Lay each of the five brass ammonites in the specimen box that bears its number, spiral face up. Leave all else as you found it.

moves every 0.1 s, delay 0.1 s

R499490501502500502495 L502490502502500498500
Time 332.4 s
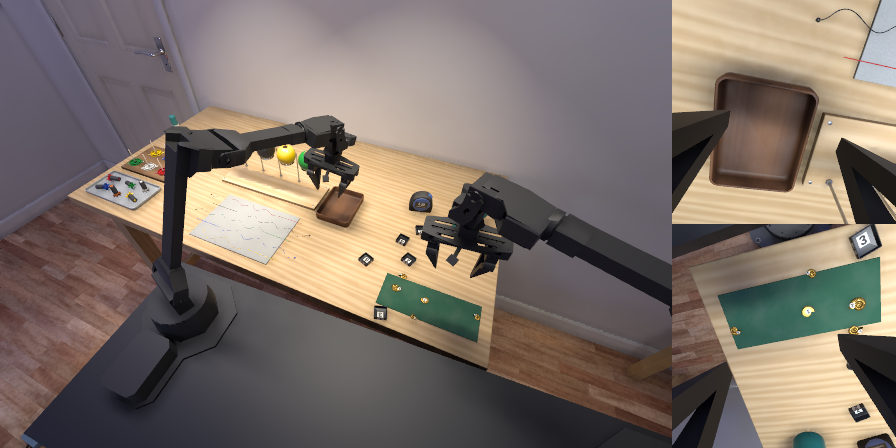C547 R560628337501600498406502535066 L495645418498600498407499536066

R504494501503497502500 L509490501503500497500
R512500500504493503495 L519491499505501497500
R521508500504488504500 L533491496508502495500
R528513502505485505495 L548491493511504494500
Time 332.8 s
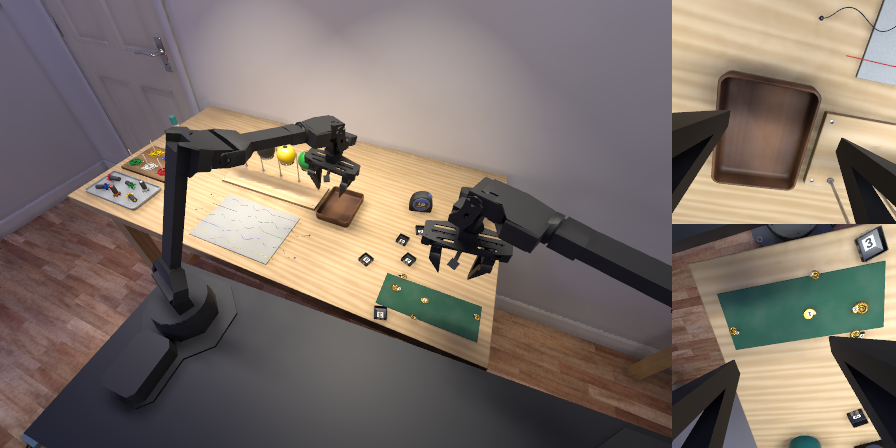C547 R561630337501600498405502530056 L496644418499600500406499535066

R530517503505483505500 L554491491512504493500
R528519502505481505495 L552491492512504493500
R525518501505480505500 L544491494510503494500
R522517502505480504495 L535492496508502495500
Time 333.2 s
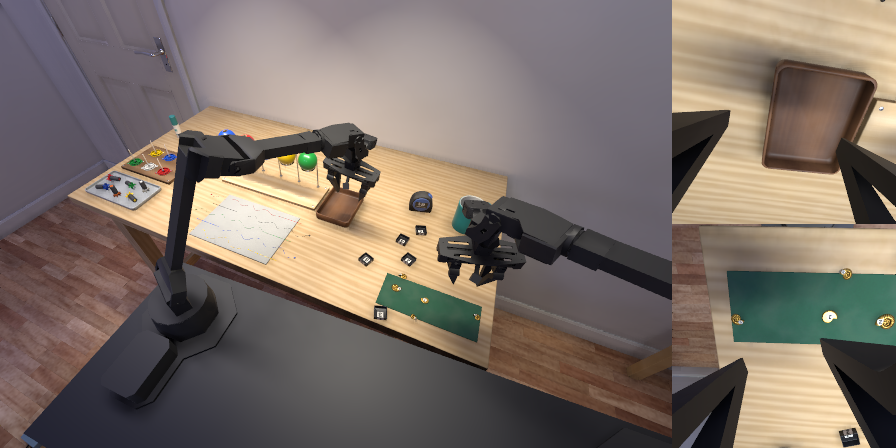C547 R570639337498600500400498509046 L511645415504599510408500539066

R522518502505480504500 L525492499506501496500
R522520502505480504495
R522521502505480504500 L510490502
R523521503505481504495
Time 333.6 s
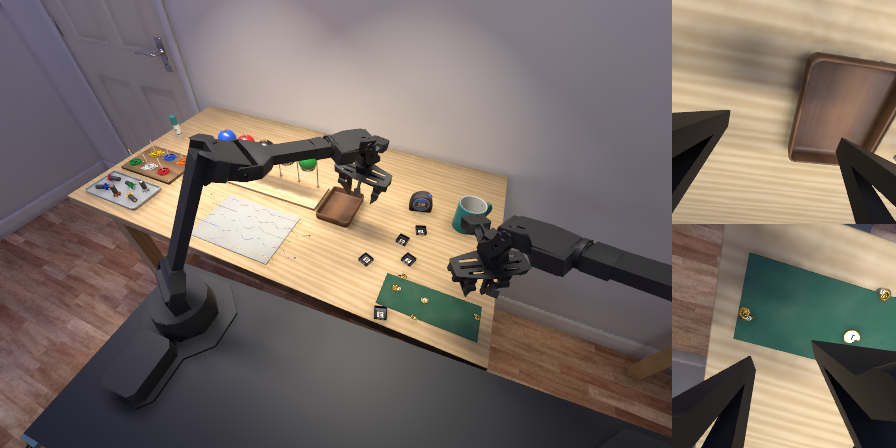C547 R576649337495600502401495485036 L517645413506599514409500540066

R522523503505481503500
R522528503504482503495 L505490502502500497500
R518529503503484502500
R514528503502488501500
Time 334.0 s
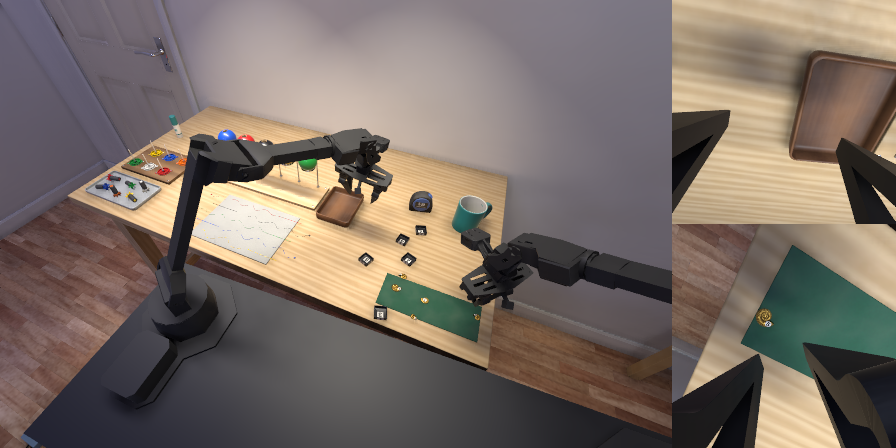C547 R584660337492600503408494461026 L518645414507599514408500540066

R509521502501493501500
hold
R502503502501499501500
R501499502501500501497
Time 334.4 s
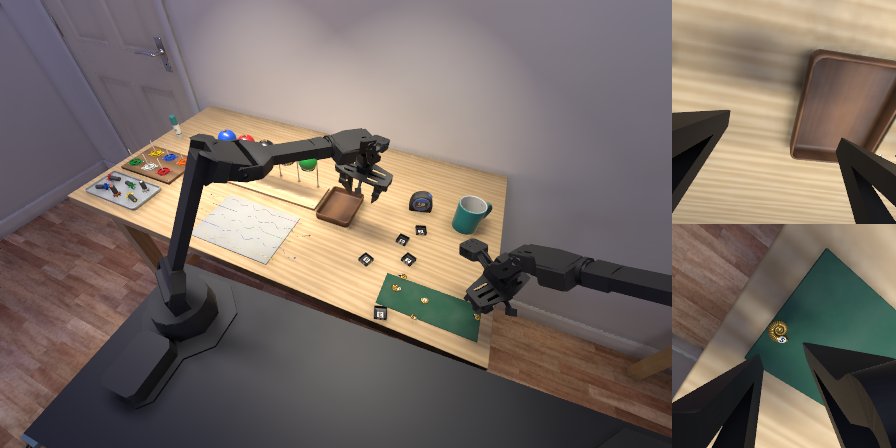C547 R586666337491600503411494455026 L518645414507599515408500540066

hold
R502501502
R504507501501501500500
R505512501502501499500
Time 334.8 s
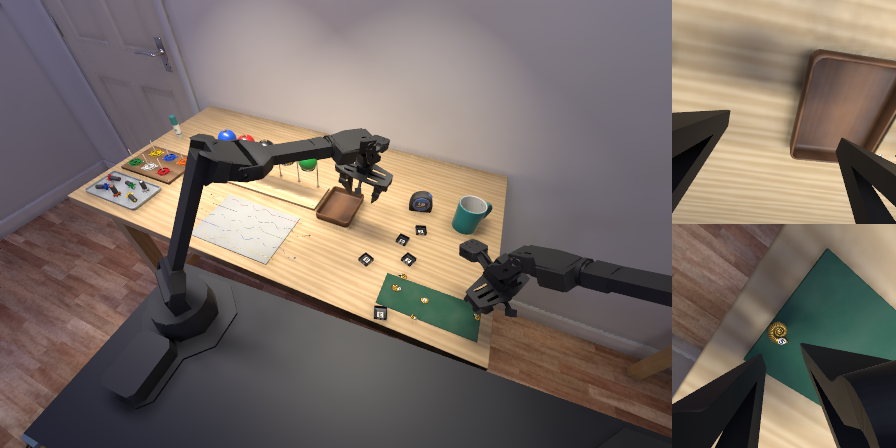C547 R586667337491600503411494455023 L518645414507599515408500540066

R505515501
R504514502
R503512502
R503509502501502500500
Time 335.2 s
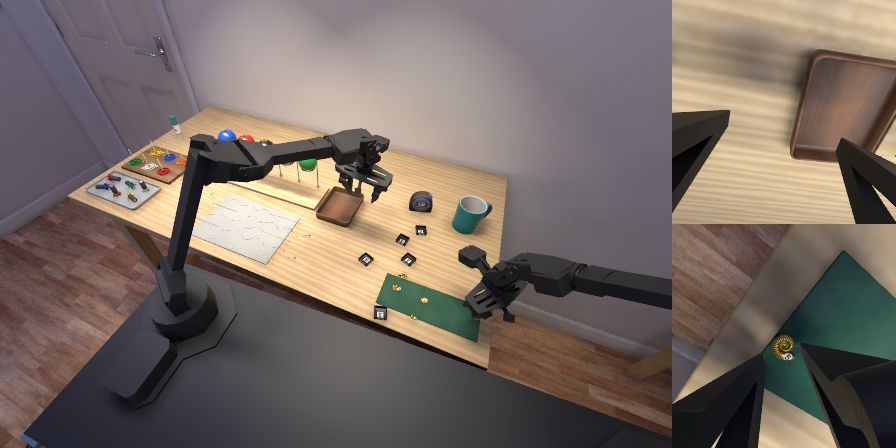C547 R587672337492600504411495455023 L518645414507599515408500540066

R503507502
hold
hold
R502500502501501500495
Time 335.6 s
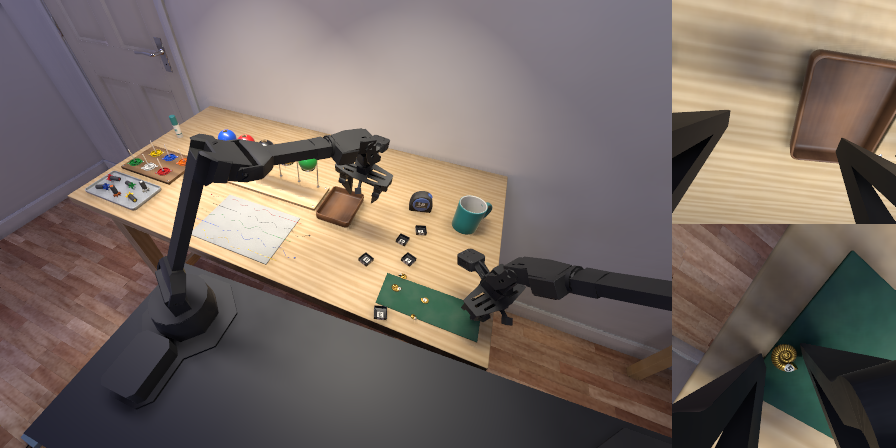C547 R587674337493600504411495455023 L518645414507599515408500540066

hold
R504500503501501500495
hold
R505500504501501500495
